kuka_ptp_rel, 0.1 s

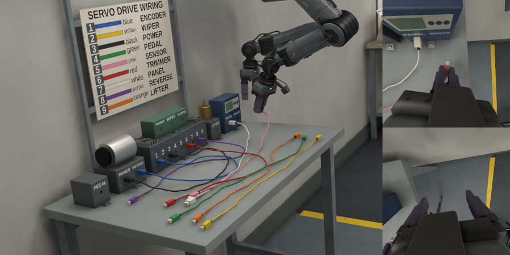R joints -39 4 -6 121 11 -76 14, 221 -238 907, 9 -2 -100, -29 -96 -1, 94. L joints -45 8 -42 114 32 -43 -30, 144 18 905, 35 -23 -91, -55 -84 0, 13. Torso joints 638. Base. Camera -197 2014 1411, 29 -92 -27, -96 -27 -11

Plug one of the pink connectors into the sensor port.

R: PTP_REL {A1 -0.04, A2 0.04, A3 -0.09, A4 0.00, A5 0.05, A6 0.03, A7 0.05}
L: PTP_REL {A1 0.89, A2 -2.15, A3 0.39, A4 -2.24, A5 1.57, A6 1.76, A7 1.33}
L: GRIP(0.0)
